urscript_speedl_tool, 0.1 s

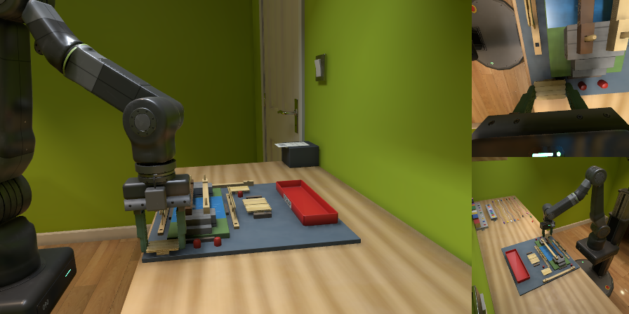R -144 274 572, 0 100 0, 99 0 10, 56. Base. Camera 1148, -1 21 98, 100 4 0

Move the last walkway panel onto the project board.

speedl(in_tool([0.000, 0.000, 0.000, 0.00, 0.00, 0.00]), a=5)
rq_move(95)
set_base([0.000, 0.000, 0.00])
